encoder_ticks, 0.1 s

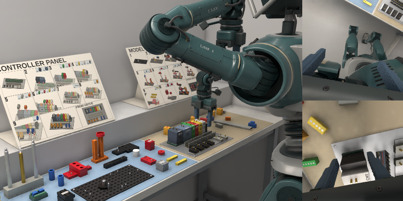R joints 82 53 -106 108 -102 70 -20, 417 -235 852, 0 0 -100, -98 21 0, 60. L joints 118 43 -56 140 -35 103 -70, 165 154 1195, 0 0 -100, 0 -100 0, 110. Torso joints 422. Base. Camera -240 1248 1416, 52 -81 -28, -84 -54 0
2986,2646,837,3277,888,2847,1822,60,3395,2541,1406,3638,1655,3219,1253,110,422,0,0,2048

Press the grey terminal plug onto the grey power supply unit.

3017,2660,855,3300,915,2884,1820,60,3395,2541,1406,3638,1656,3219,1253,110,422,0,0,2048
